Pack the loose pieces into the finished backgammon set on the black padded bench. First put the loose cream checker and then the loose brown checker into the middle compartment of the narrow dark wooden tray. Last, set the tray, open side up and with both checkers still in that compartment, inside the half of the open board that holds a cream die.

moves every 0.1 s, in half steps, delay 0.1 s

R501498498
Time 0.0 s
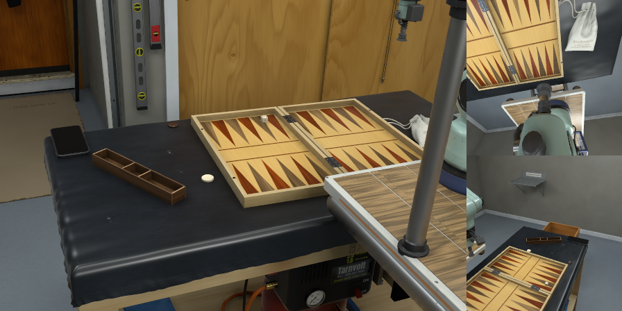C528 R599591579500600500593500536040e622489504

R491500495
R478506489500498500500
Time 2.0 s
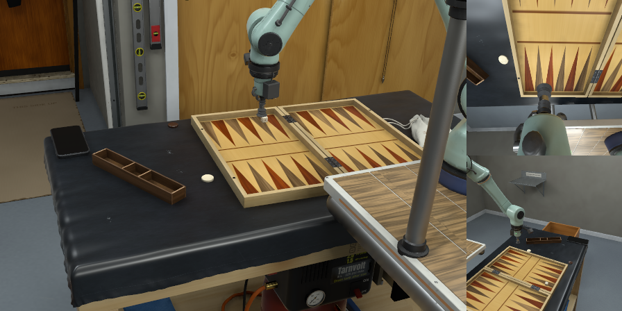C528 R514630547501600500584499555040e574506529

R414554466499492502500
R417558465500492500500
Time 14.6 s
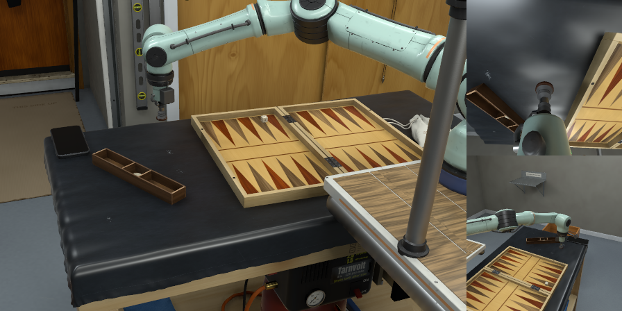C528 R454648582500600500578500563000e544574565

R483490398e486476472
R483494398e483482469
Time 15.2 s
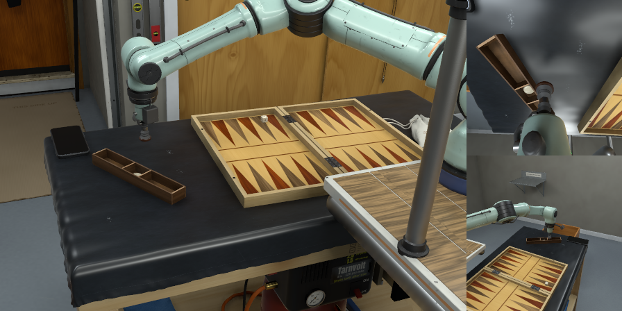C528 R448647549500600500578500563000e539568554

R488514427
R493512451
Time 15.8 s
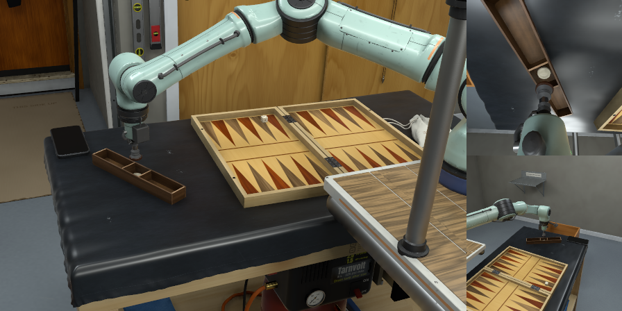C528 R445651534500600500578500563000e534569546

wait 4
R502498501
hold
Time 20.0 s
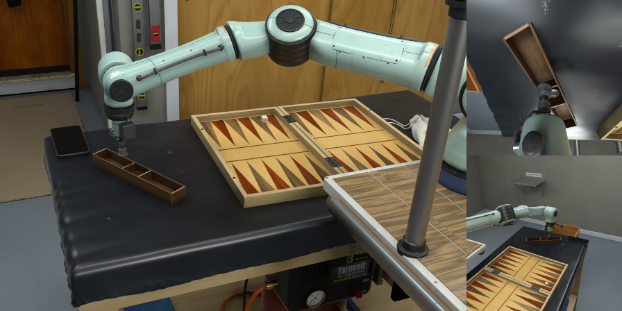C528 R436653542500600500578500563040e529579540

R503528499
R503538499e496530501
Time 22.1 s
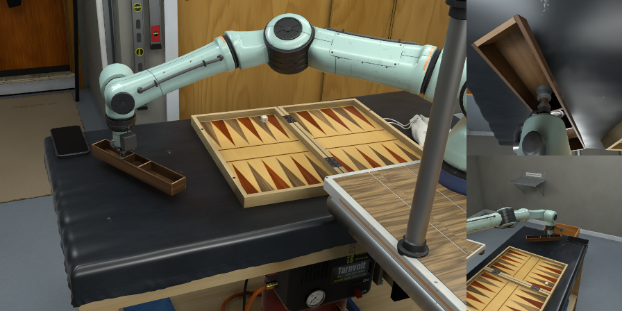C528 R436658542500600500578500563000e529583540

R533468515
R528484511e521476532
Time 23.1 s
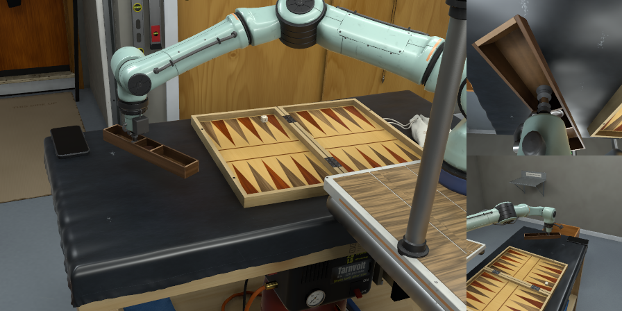C528 R443651545500600500578500563000e534572549

hold
R501496498
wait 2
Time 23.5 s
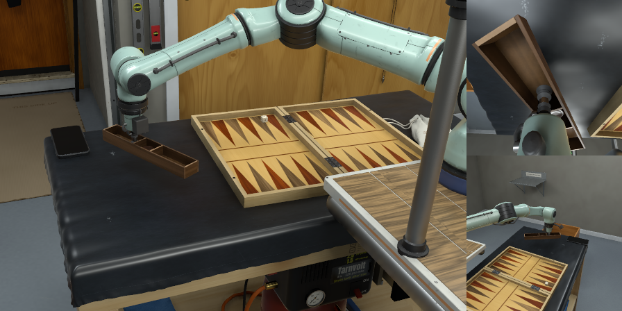C528 R443651545500600500578500563000e534573549

R510496503500504500500
R522496509500510500500
R540494519500514500500
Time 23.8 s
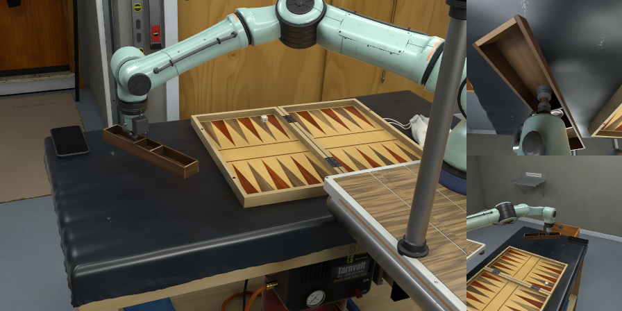C528 R444651545500600500579500562000e535572549

R557494525500516500500
R575492535500516500500e552448553
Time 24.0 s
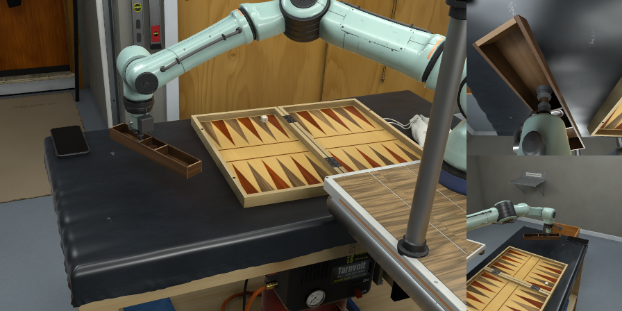C528 R448651548500600500582500557000e537568553

R588492541498518499500e561444558
R593492545498518499500e564442550
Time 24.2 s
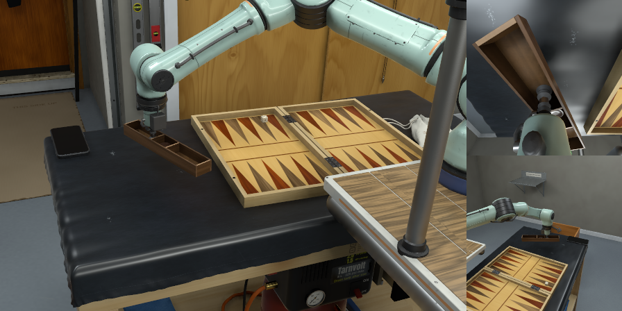C528 R455650551500600500585500552000e543562558

R593492545501518498500e562444541
R593494545501516498500e562450537
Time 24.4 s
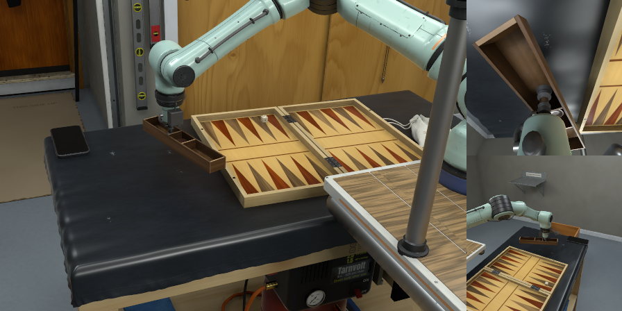C528 R466650556500600500589501546000e550556564

R591496542500516500500e563452533
R591500542500518500500e560456528
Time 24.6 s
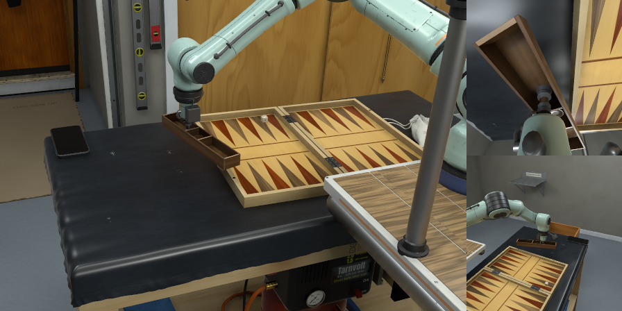C528 R476649561500600500592500540000e557550568

R591502544498518499500
R587504543498518499500
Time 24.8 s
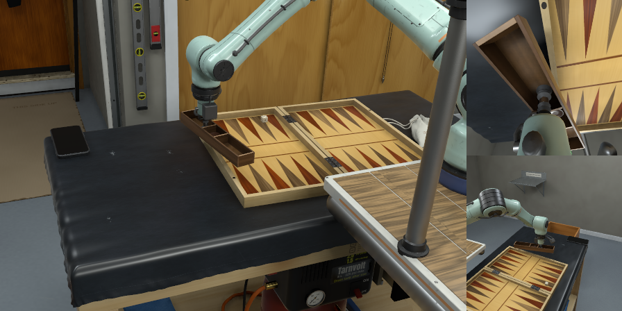C528 R486649566500600500594500534000e564545571

R582506539501518498500
R566508530501516498500e538480512
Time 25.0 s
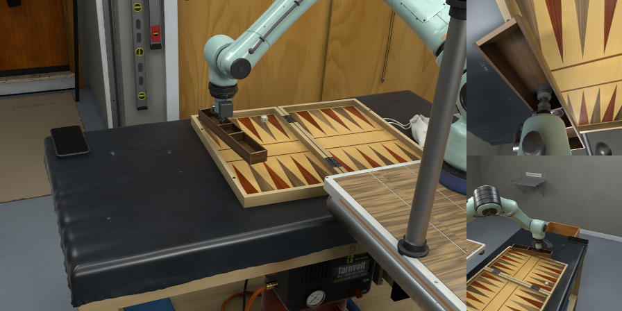C528 R496650571500600499596500527000e570541573

R551512523500516500500e528490511
R533510515500514500500e515494505
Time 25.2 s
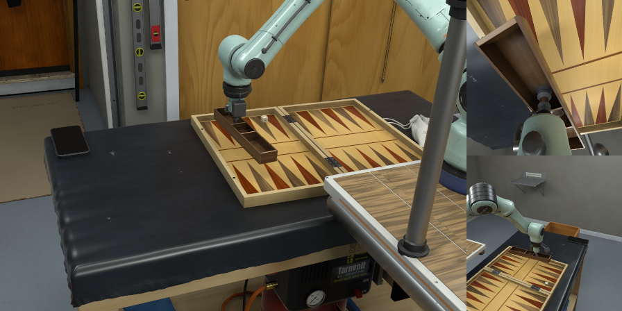C528 R503651575500600500598500521000e574538574

R518506508500512500500
hold
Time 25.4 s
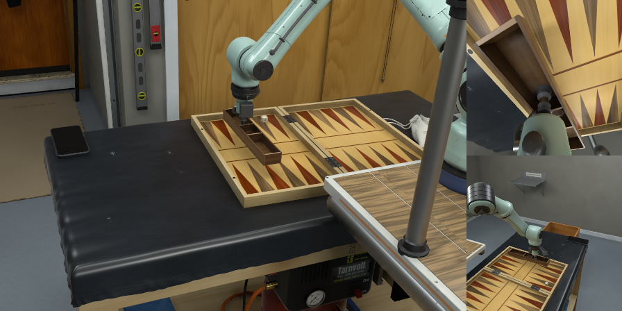C528 R507653577500600500599500515000e576537575

R502500501
R501498498
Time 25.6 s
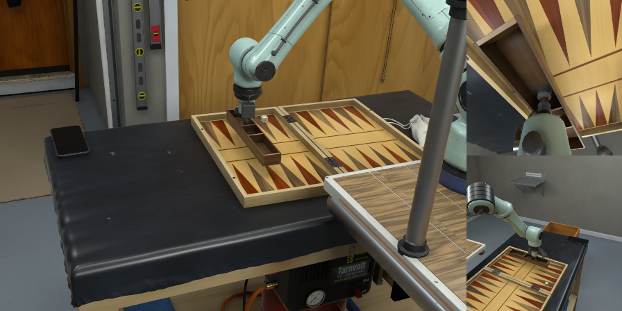C528 R508653578500600500599500512000e577537575

hold
hold
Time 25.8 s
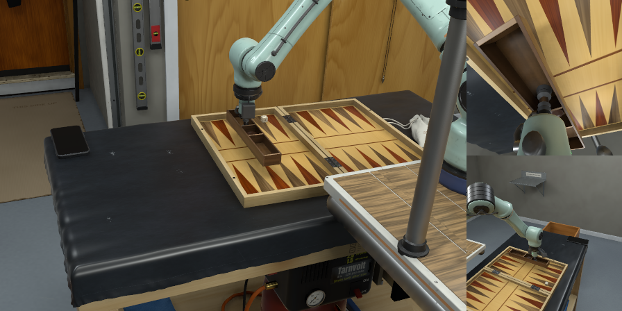C528 R509653578500600500599500512000e577537575

hold
hold
R499498497
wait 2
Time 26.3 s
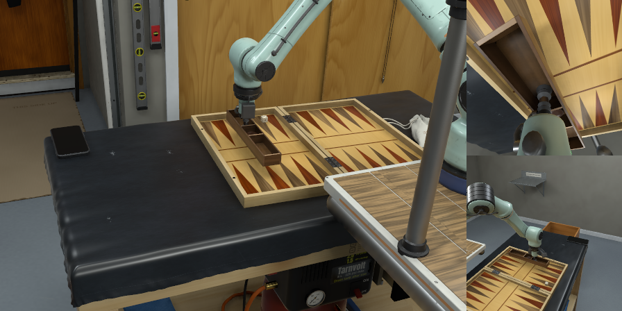C528 R508653577500600500599500512000e577537575

hold
R501512498
R501524498
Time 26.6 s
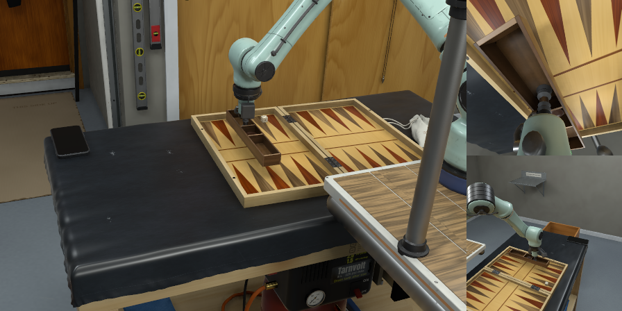C528 R508653577500600500599500512000e576537575

R503532499
R503534499
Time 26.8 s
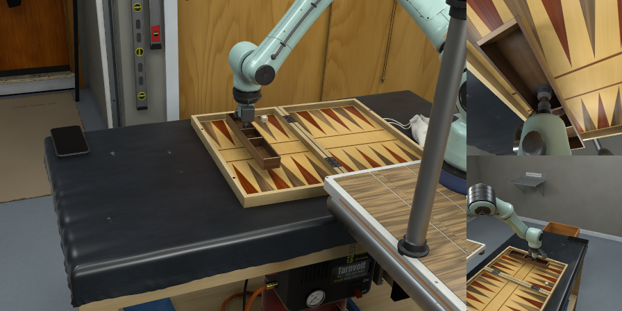C528 R508656577500600500599500512000e575539575

R501530498
R501524498500500500530e492518506
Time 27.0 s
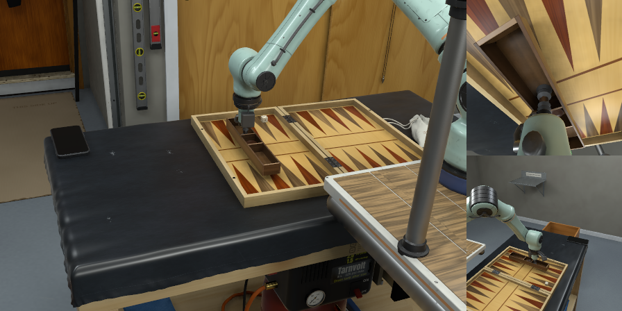C528 R508660577500600500599500512000e573541576

R501512498e496510505
Re499504502
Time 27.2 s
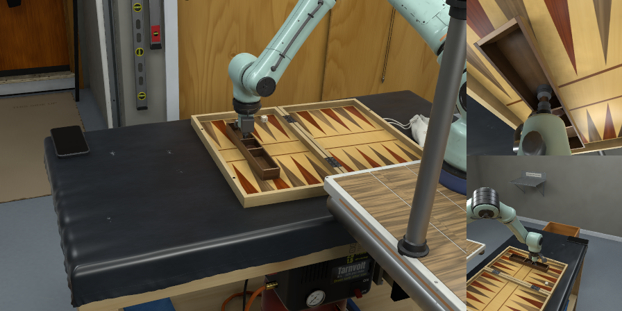C528 R508663577500600500599500512000e572543576

hold
hold
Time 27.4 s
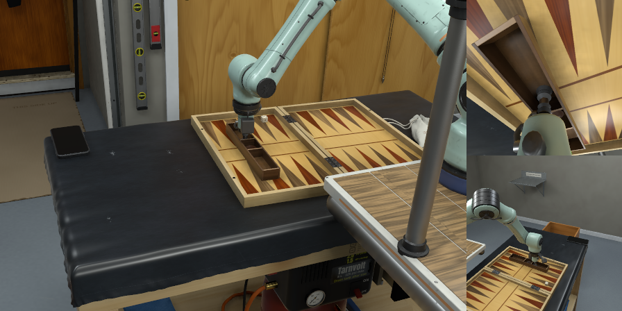C528 R508664577500600500599500512040e572543576

hold
R501486498
R501466498
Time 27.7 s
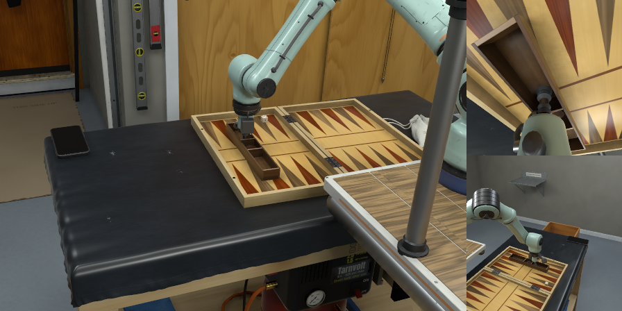C528 R508664577500600500599500513040e572543576

R501436498e528464492
R503410499e537452489
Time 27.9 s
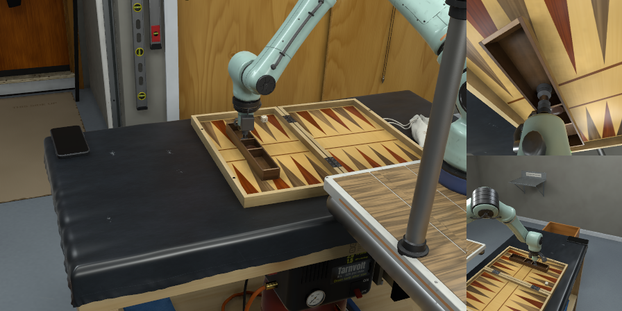C528 R508660577500600499599500512040e573541576

R503406499e538450485
R501414498e534456486
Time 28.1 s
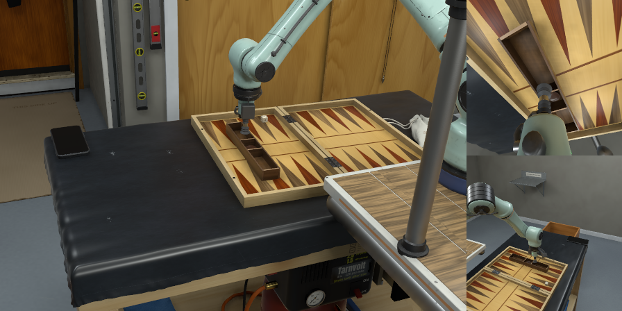C528 R508651577500600500599500513040e578535574

R501436498e525470489
R501462498e515482492
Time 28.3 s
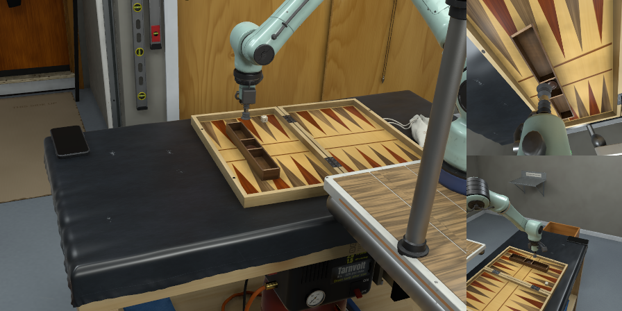C528 R508641577500600500599500512040e581530573

R501480498e506492496
Re503498499
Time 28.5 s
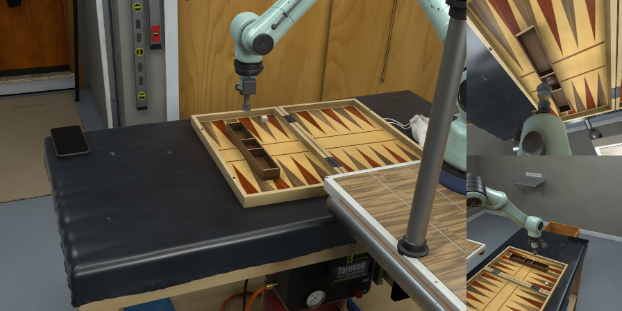C528 R508637577500600499599500512040e583528572

hold
hold
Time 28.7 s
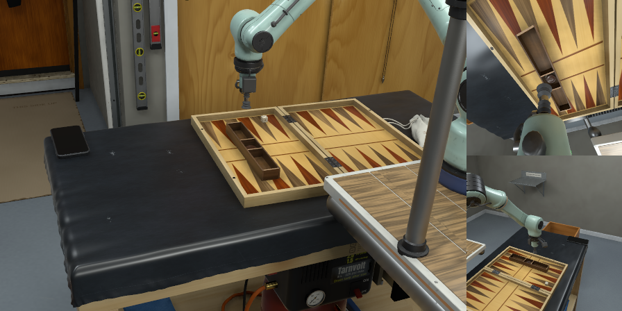C528 R508636577500600499599500512040e583528571

hold
hold
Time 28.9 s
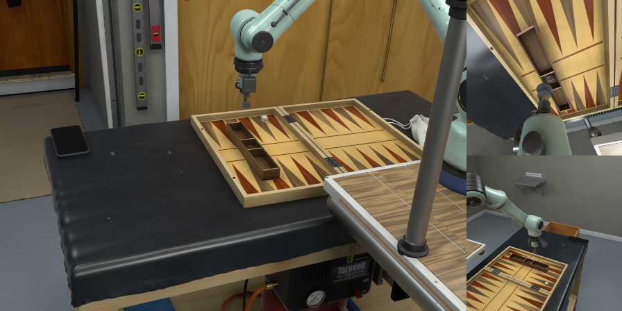C528 R508636577500600499599500512040e583528572

hold
hold
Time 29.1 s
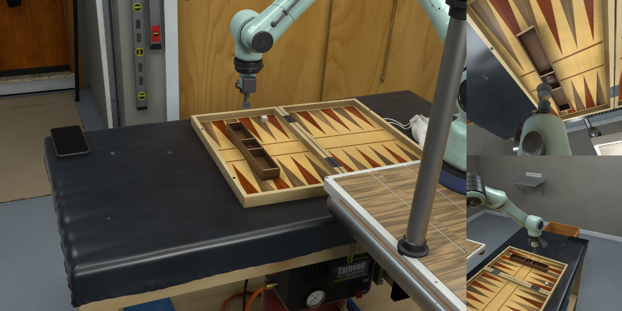C528 R508636577500600499599500512040e583528572

hold
hold
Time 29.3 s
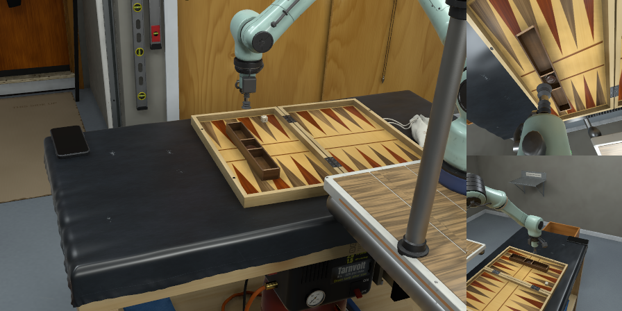C528 R508636577500600499599500512040e583528572

done
